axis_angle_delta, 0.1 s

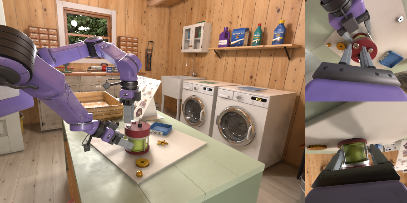R 492 204 52, 66 50 -56, -60 80 0, 80. L 508 190 160, 0 0 -100, 5 100 0, 29. Base. Camera 651 -467 394, -7 97 -23, 100 8 4

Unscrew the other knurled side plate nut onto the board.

right position: 0.0 0.0 0.0; rotation: 0.54 0.39 -0.75 0.2; gripper: 7.1
left position: 0.0 0.0 -0.4; rotation: -0.13 -0.17 -0.98 0.5
base: 0.0 0.0 0.0
